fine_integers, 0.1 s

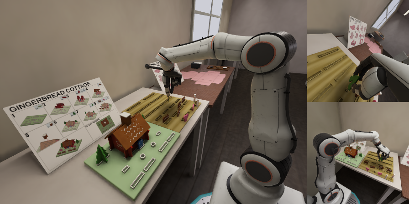R 583 -292 111, 0 -3 -100, 23 -97 3, 23, tips 21 43 176, 34 91 178, 9 84 176, -14 58 83, -30 58 75. Base. Camera 177 470 482, 51 -73 -46, -83 -56 -5
58258,-29212,11146,30862,3656,-66,2338,2083,4314,17591,3353,9121,17779,862,8444,17621,-1354,5760,8349,-3027,5781,7546,0,0,0

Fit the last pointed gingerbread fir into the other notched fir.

58547,-25361,12075,30626,5956,-20,864,2288,5011,17482,3281,8561,17605,864,8473,17603,-1461,5845,8080,-2973,5796,7442,2,-4,1
